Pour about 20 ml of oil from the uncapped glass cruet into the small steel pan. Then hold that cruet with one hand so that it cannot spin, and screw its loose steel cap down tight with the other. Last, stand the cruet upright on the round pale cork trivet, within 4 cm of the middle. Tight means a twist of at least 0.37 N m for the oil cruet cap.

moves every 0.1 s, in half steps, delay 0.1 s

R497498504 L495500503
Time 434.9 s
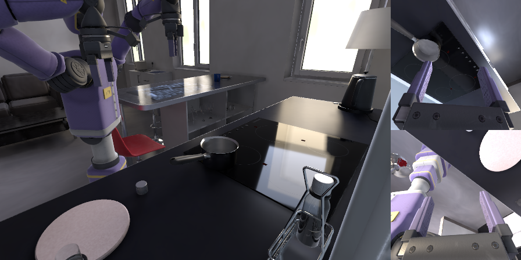C523 R438522388500600500497500400068e387484365 L480508446500600500503500600068e438475482

R497502504 L495504503e508512500
R498514502e507520497 L497516504e517528505
R498528502e509536496 L497530504e522548510
R498540502e509546496 L497542504e524558511
R498550502e507552493 L497550504e524562513
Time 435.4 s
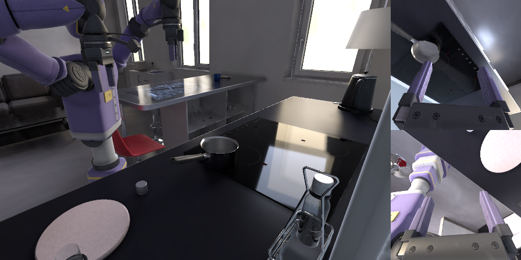C523 R438528388500600500497500400068e388491364 L480514446500600500503500600068e442483485

R497550504e507550493 L495550503e521560510
R495544503e507548495 L495546503e517556505
R496540501e507544497 L495540505e514554503
R498538502e508542500 L495538503e514554499
R497538504e509544498 L497540504e514554499
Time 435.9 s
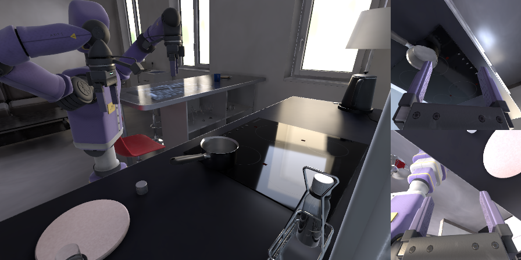C523 R438541388500600500497500400068e389505363 L480527446500600500503500600068e447498488

R497540504e507544497 L497542504e514552501
R498538502e506542499 L495540503e513550498
R496536501e506542499 L495536503e513552496
R495534503e506542499 L495534503e513554494
R495524503e506536503 L495526503e510548490
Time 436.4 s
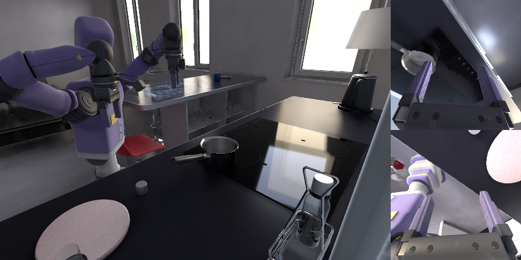C523 R438552388500600500497500400068e390517362 L480537446500600500503500600068e450512489

R496510501 L495512503e508532491
Le505514493
hold
hold
hold
R500500500
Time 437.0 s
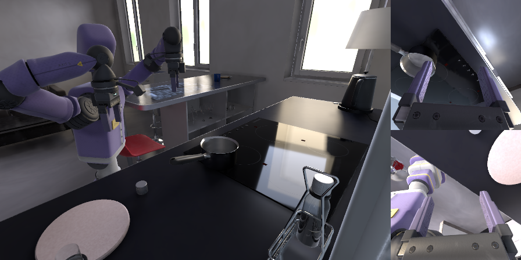C523 R438553388500600500497500400068e390520363 L480539446500600500503500600068e451515488

R512500490498510491500
R535498464496526479500
R556494429494542466500e491510496
R570490389488558455500e485514495
R569488348481570450500e483520493
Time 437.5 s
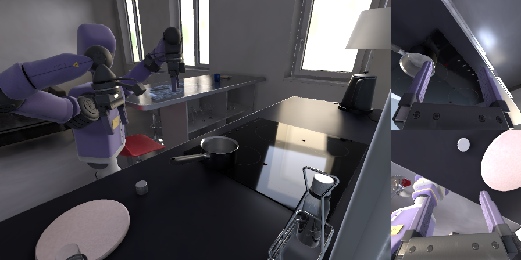C523 R447552376517598494473499404068e387522362 L480539446500600500503500600068e451515488

R552486319473576448500e483524493
R522488305466576451500e485528491
R493490309463570458500e485528491
R473492332463558469500e487524493
R463494371467544480500e493520495
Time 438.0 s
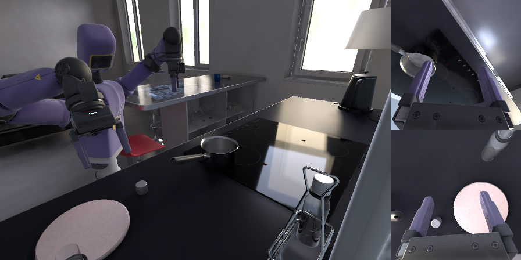C523 R454550326537578450419501441068e382529360 L480539446500600500503500600068e451515488

R467496416476530487500e497516495
R479496459487516495500e501510496
R490496488494506499500
hold
hold
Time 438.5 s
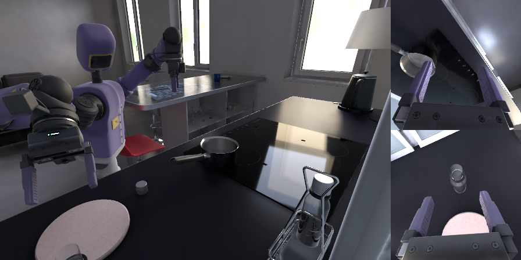C523 R448550310532567433410500457068e381531359 L480539446500600500503500600068e451515489

hold
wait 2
R495498505
R495496505
hold
hold
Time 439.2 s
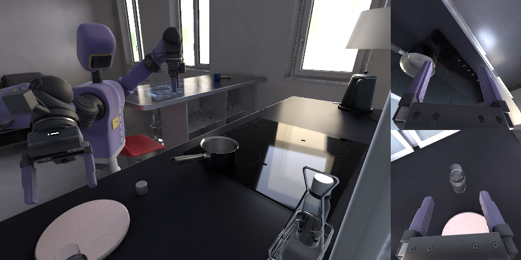C523 R448550310532567433409500457068e381531360 L480539446500600500503500600068e451515488

R498502502 L500508498487498502500
R498506502 L503518493473496503500e509512530
R500508502 L508528491460494507500e515522548
R498506502 L510532490451490511500
R498506502 L511534486442484516500
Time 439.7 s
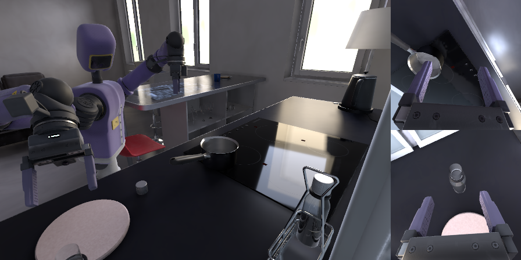C523 R448551310532567433409500457068e381532359 L482544443496597478499522598068e455521499

R498506502 L511534484437478521500
R498508500 L511530486438474525500
R498508500 L512526490440470527500
R498508500 L514522492443468530500
R498508500 L513520496445466530500
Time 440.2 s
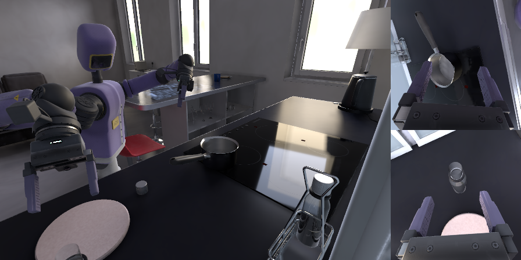C523 R448554309532567433410500457068e381532359 L486552439488569428468566568068e457540516

R498510500 L516520501449462533500
R498510500 L517520505451460535500
R498508500 L519520508455460536500
R498510502 L521522510458458537500
R498510502 L524522515460456537500
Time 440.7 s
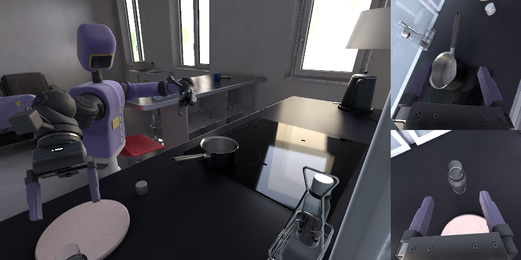C523 R449557309532567433409500458068e381533359 L491558439504528404428567517068e452557528

R498508500 L525524519462454538500
R498506500 L525528521466454540500
R498506502 L524530525468452541500
R498504502 L521532526472452540500
R498504502 L521532528475454538500e499474508
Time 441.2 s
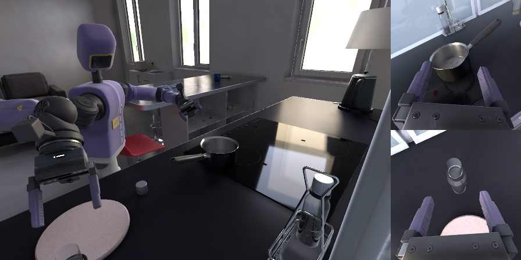C523 R449559308532567433409500458068e381533359 L498566444540506409413532463068e446561534

R500504500 L517530528480458533500e504478501
R500504502 L514528525487464528500e507484495
R498504502 L510522520490472521500
R498502502 L506514513493480515500
R498500502 L500506508
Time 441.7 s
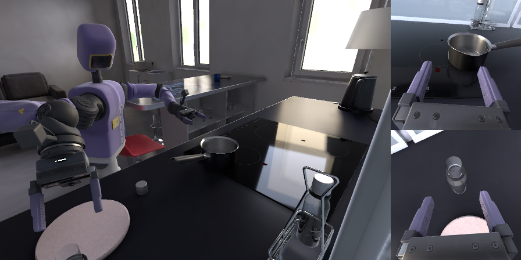C523 R449561308532567433410500457068e381533359 L503574450567508426426502433068e447557534

hold
L498498502
hold
L498498502500500500500
hold
R501500496498500500495
R507506483
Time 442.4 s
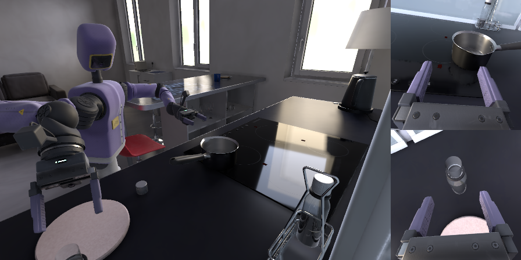C523 R449561308532567433409500457068e381533359 L503575450568509428427500431068e447557534

R514510468500500500488
R520514457
R521514455500500500495
R518510459
R514506468498500500497
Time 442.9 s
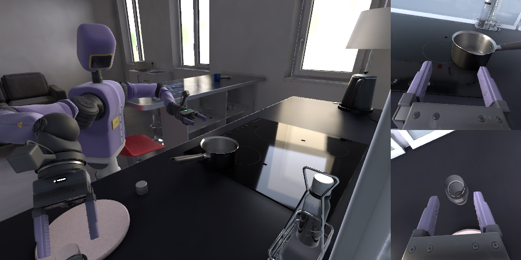C523 R454565297531567433410500457051e391539355 L503575450568509428427500431068e447557534

R510506478
R504504489
R499500496
hold
hold
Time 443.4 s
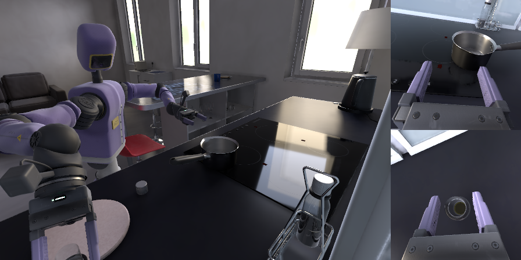C523 R456566292531567433409500457048e394541354 L503574450568509427427500431068e447557535

R497498504500500500460
R497498504500500500460
R497498504500500498460
R497498504498500498469
hold
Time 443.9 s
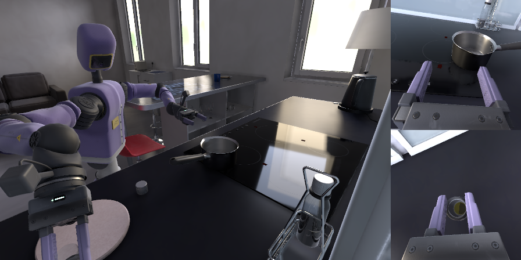C523 R456566292532567433409500457027e394541354 L503574450568509427427500431068e447557534

R498498502500500500500
hold
hold
hold
R497478504
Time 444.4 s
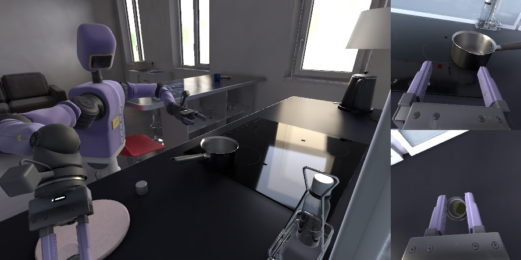C523 R456566292531567433409500458027e394541354 L503574450568509427427500431068e447557534

R502458509500498500500
R516456532500488500500
R534460555498478498500
R549466574498470498500
R559474588500464500500
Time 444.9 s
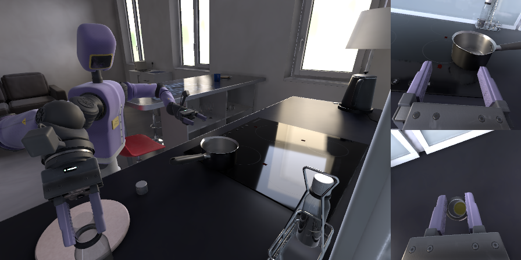C523 R464556302541567438417500445027e396542354 L503574450568509428427500431068e447557535

R564478593500462500500
R563480595500462498500
R559480597500464498500
R557480598498466498500
R556480600498466500500
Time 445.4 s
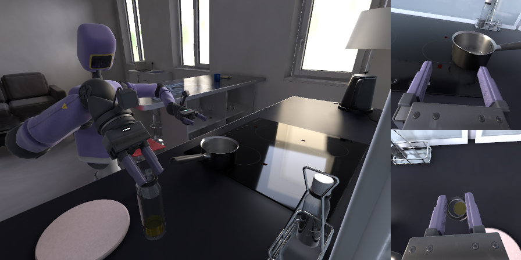C523 R482551327559567455439500420027e406548354 L503575450568509428427500431068e447557535

R554480602500466500500
R552482603500468498500
R549482605500468498500
R545480606500468498500
R541480607500468498500
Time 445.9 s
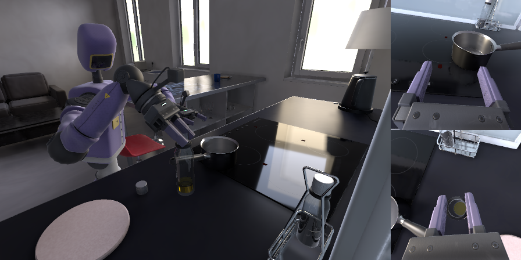C523 R497547354570567475466500406027e424554359 L503575450568509428427500431068e447557535

R539482607500468500500
R537482609500468500500
R532482610500468498500e552490538
R528482611500468498500
R526486613500468500500
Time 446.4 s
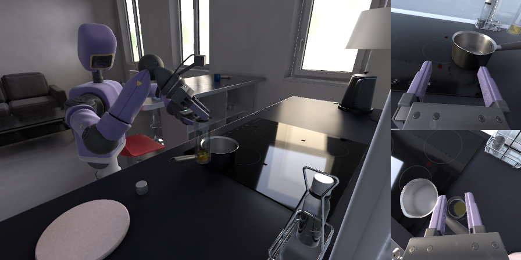C523 R508542382574567496494500400027e439552368 L503575450568509428427500431068e447557534

R521490614498468500500
R519496615500468498500
R515502617500466498500
R511504616500466500500
R509506614500466500500
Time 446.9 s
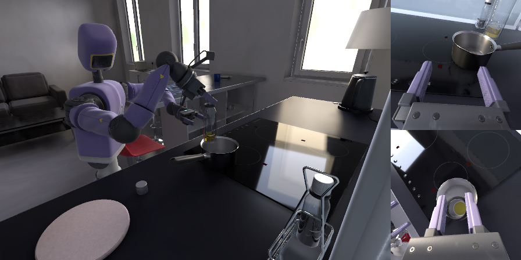C523 R515542413572567518524500403027e450551381 L503575451568509428427500431068e447557534

R506516609500466500500
R502528600500468500500
R500542577500474498500
R498550555502480498500
R496546534500488500500
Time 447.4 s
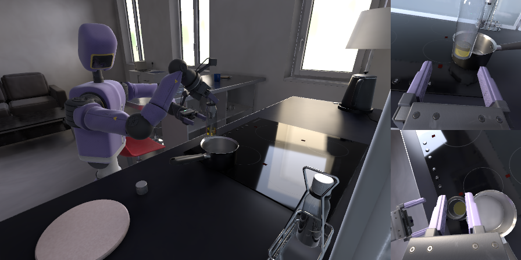C523 R517551437565566536549500413027e455556391 L503575451568509427427500431068e447557534

R496532522500492500500
R496514509
L496498499
hold
hold
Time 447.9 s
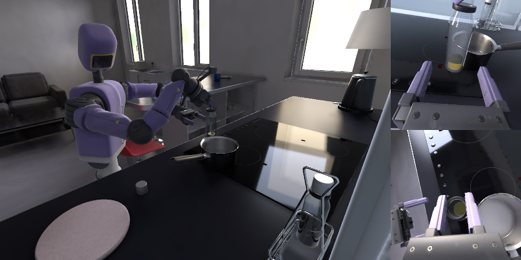C523 R517556439564567538552500414027e454559391 L503575451568509427427500431068e447557534

hold
hold
R496498497
hold
hold
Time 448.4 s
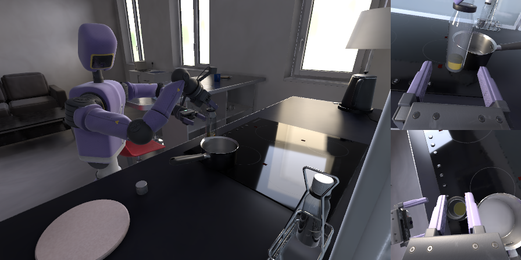C523 R517556439564567538552500414027e454559391 L503575451568509427427500431068e447557534

hold
L509500485
L524500472500500500494
L536502460
L543502455500500500491
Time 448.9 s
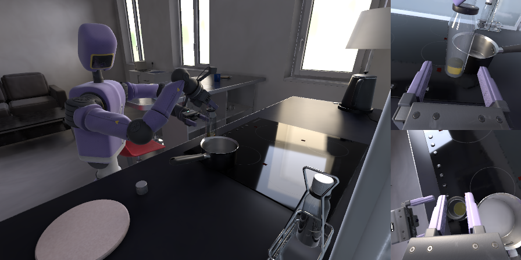C523 R517556439564567538552500414027e454559391 L508575445568509427427500432065e451557529

L539502456
R496498499 L532502461
L524502472
L516500481
L506498491
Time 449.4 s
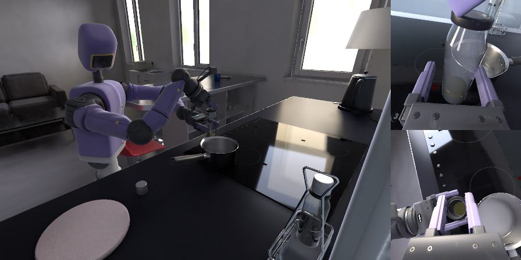C523 R517556439564567538552500414027e454559391 L517576436568509427427500432059e457559518

hold
hold
L498498500500500500460
L498498500500500500460
L496498501500500500460
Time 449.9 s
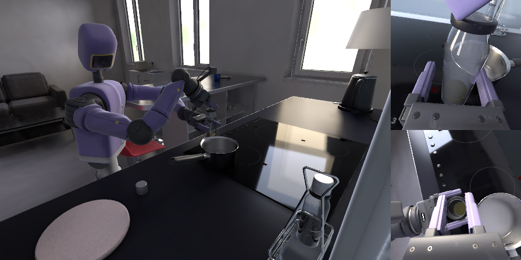C523 R517556439564566539552500414027e454559391 L518576435568509427427500432051e457559517

L496498501500498500460
R496498499498500502500 L498498502500498500490
L498498502500500500490
L497498504500500500490
hold
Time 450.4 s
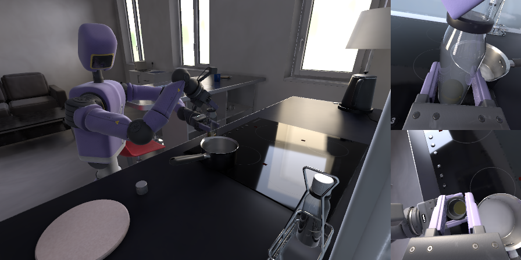C523 R518556439564566539552500414027e454559391 L517576435568510427427500432044e457559517

hold
hold
hold
R496498497498500500521
hold
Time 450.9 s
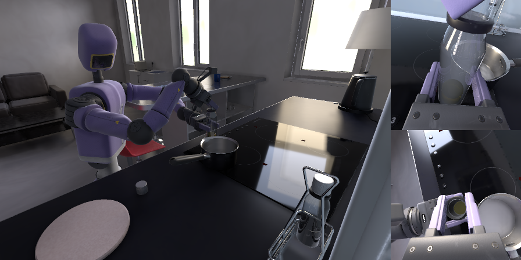C523 R518556439564566539552500414027e454559391 L517576435568510427427500431044e457559517

hold
hold
R496500501
hold
R492496499 L498496500
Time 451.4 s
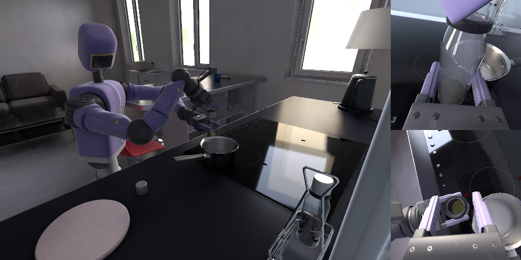C523 R517556439564567538552500414048e454559391 L517576435568510428427500431044e457559517

R487488495
R481482490
R478478488
R474476487 L500496502500496500500
R474474487 L507492503500492500500
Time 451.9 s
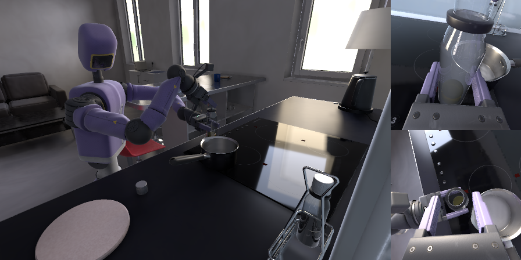C523 R513551436564567538552500414048e453557389 L518576435569510428428500431044e457558517

R477484483496496501510 L517492505502484500500
R478500476486488499500 L527492509502478500500
R474512463474478499512 L531492510502474498500
R468520451464468499500 L532492512505470495500
R460524440457460500500 L530494512512472492500
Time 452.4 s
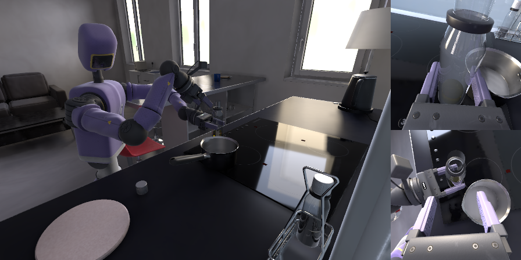C523 R506552428558573535564485425060e450556382 L526575437583510445444502417044e460555511

R454530428453452501500 L525498509520478490500
R450532421453446503500 L519504508525482486500
R448530419452444505500e457486447 L515510509527484485500
R444530418454442506500e453482448 L513514508529486487500
R442530418458440508500e448484452 L511514508531488487500
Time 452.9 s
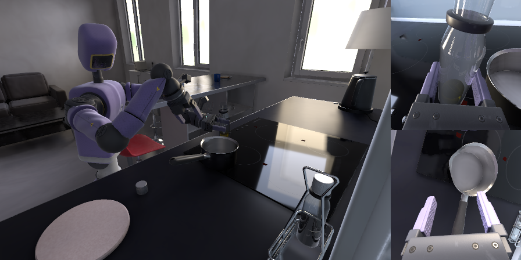C523 R493560406540588524591465477060e439553368 L532577439592510462461528413044e462553503

R440532418461438511500e452486461 L509512508531490487500
R438530419463436511500e453492467 L509514508530490489500
R434530420465434514500e447492468 L505512505530492489500
R432528420469434514500e446490472 L500506502531496487500
R432534426475438516500e446496476 L496500499533500488500
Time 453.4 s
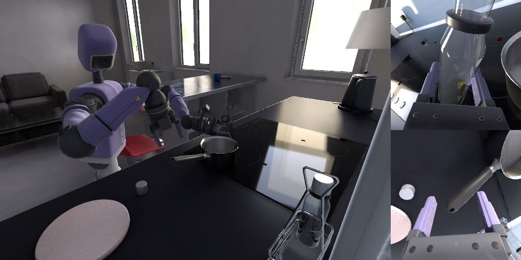C523 R475569384518598511588479543060e422550358 L535581439596508472472558423044e462553497

R435544435478442518500 L496496499532500490500
R445550445483452517500 L496496499532500490500
R457550459488462512500 L496494501530500489500
R468542474490472508500 L494492499526500491500
R477530483493482507500 L494492499524500492500
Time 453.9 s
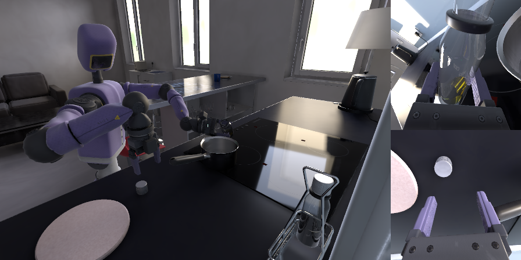C523 R462582371502600502563497577060e409550354 L535580438596506473479580444044e462550494

R485518491497490504500 L498492502520500493500
R493506497 L498494502513500496500
L496496501507500497500
hold
hold
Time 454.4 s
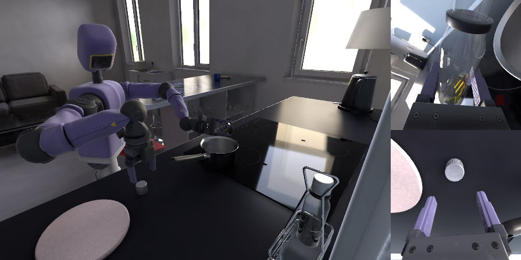C523 R460584369500600501560499580060e407550354 L535579438596505474483587453044e462549493

hold
hold
R497498504 L495496505
R497498506 L493496505
R497498506
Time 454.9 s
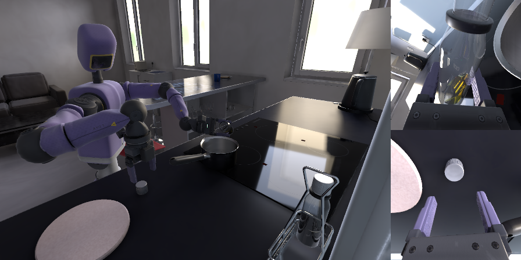C523 R460584369500600501560499580060e407550354 L534579438596505474483586453044e462549493

L495496503
hold
hold
L498496502509500498500
L498492500517500495500
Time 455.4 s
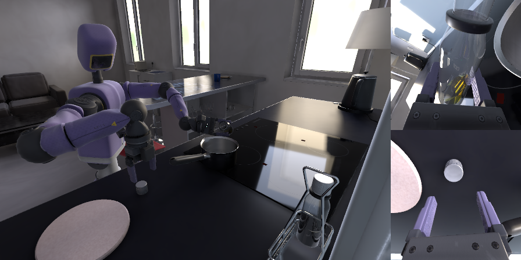C523 R460584370500600501560499580060e407550354 L534579439596505474483588455044e462548493

L498486500522500492500e500500492
L498484502529500489500e501506496
L497482506530500489500
L497478506530500489500
L497474504530500489500e500496498
